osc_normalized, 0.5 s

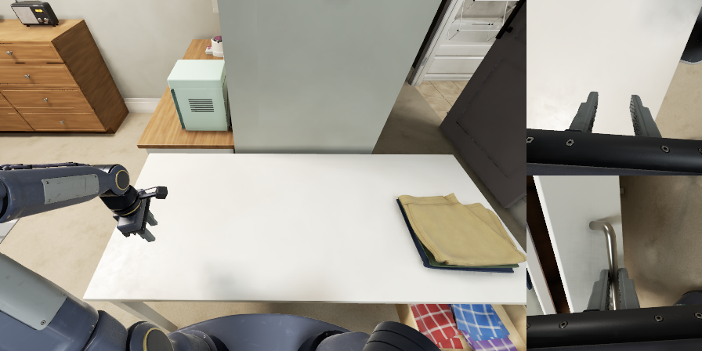R 50 -618 724, 78 -1 -62, -62 0 -78, 11. L 383 318 961, 1 -8 -100, -99 -16 0, 40. Base. Head 0 49. Camera 48 0 1577, 66 0 -75, 0 -100 0

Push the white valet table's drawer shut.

[0.340, -0.001, -0.003, 0.000, 0.000, 0.000, 1.00, 0.000, 0.000, 0.000, 0.000, 0.000, 0.000, 0.27, 0.000, 0.000, 0.000, 0.000, 0.000]
